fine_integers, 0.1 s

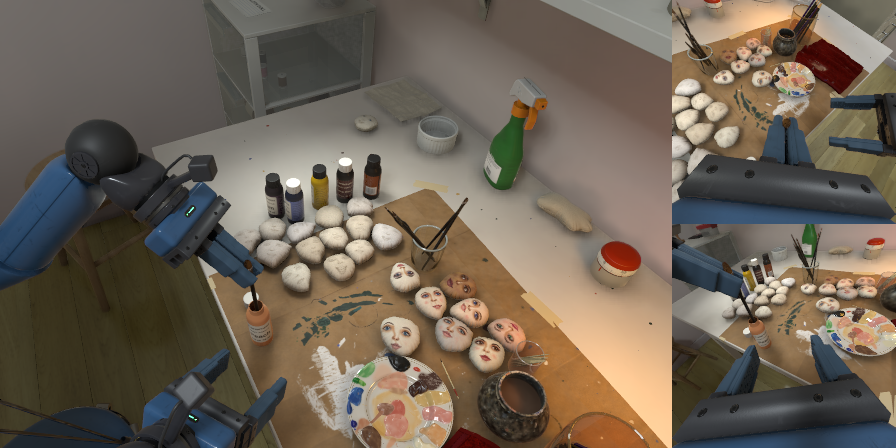R 485 -171 863, 74 48 -47, 54 -84 0, 72. L 537 -65 917, 47 -59 -66, -78 -62 0, 7. Camera 449 -434 1397, 35 59 -73, 86 -51 1
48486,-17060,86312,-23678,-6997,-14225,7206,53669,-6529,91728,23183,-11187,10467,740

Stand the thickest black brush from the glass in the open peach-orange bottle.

48491,-17065,86318,-23664,-7002,-14257,7206,53583,-6521,89798,23191,-11179,10477,29
